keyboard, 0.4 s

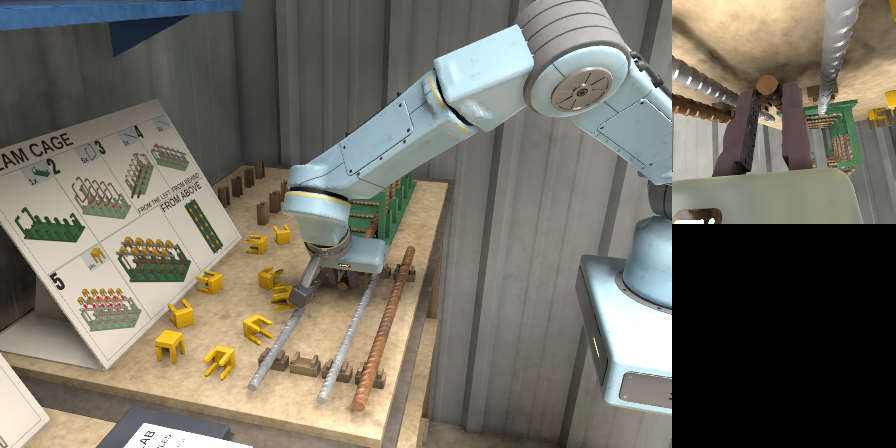R 4 415 770, 13 87 48, -96 0 26, 20. Base. Camera 468, 0 39 92, 100 0 0

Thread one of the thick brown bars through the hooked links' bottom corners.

> f4 x20
